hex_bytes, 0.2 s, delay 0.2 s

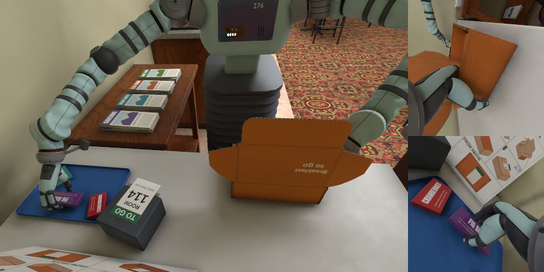R -433 514 346, -3 100 0, -12 -1 -99, 35, tips 13 14 104, 18 61 105, 3 61 105. L 283 510 357, -6 87 -49, 100 1 -9, 36, tips 13 -16 105, 18 -64 105, 4 -64 105. Base. Camera 1324, -4 66 75, 100 6 0

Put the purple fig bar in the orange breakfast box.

89F7C5645800800800C0A8008008008008008008008008008037FE7FA8008008008F9800800800800800800800800800800800800
